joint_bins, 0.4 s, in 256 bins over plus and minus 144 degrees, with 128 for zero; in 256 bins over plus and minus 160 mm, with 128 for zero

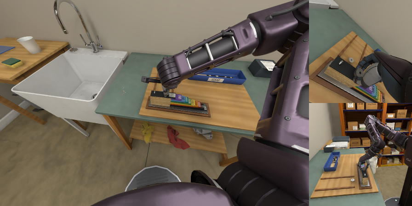R joints 130 35 -129 131 71 -75 119, 447 -127 959, 0 0 -100, 91 -41 0, 19, tips 12 25 104, 20 55 105, 5 57 105, -9 36 47, -18 35 43. Torso joints 590. Base. Camera 126 -15 1304, 61 -11 -79, -18 -98 0

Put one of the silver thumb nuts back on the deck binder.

133 109 117 114 156 129 152 12 128 128 128 128 128 128 128 128 128 128 128 128 128 128 128 129 128 128 128
